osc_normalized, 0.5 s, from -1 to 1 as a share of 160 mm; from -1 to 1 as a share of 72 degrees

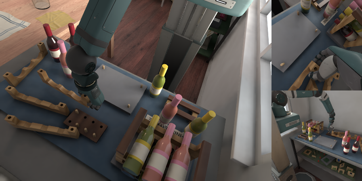R 622 -170 905, 1 -60 -80, -1 80 -60, 36, tips 15 21 125, 24 71 126, 6 71 125. Base. Camera 839 97 1427, -56 -19 -81, -49 86 13

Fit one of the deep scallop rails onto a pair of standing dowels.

[-0.291, 0.428, 0.206, 0.000, -0.001, 0.001, 0.57, 0.000, 0.000, 0.000, 0.000, 0.000, 0.000, 0.000, 0.000, 0.000, 0.000, 0.000, 0.000]
